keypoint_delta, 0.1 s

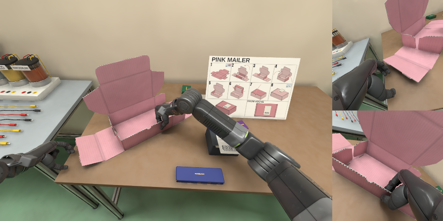R -29 498 431, -18 98 -10, -60 -3 80, 0, tips 18 27 123, 21 39 121, 5 38 120, -10 43 56, -22 42 51. L -386 520 272, 32 94 12, 12 9 -99, 47, tips 15 -16 125, 24 -78 125, 6 -78 126, -10 -40 66, -21 -39 60. Base. Head 0 42. Camera 543, 0 69 72, 100 0 0

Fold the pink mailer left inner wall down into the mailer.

R500517499502500500502500500t501536485i496490494m499491494r500500501l500500500 L520500516504497502501501493t500500500i500500501r500500500l500500500 B500500500
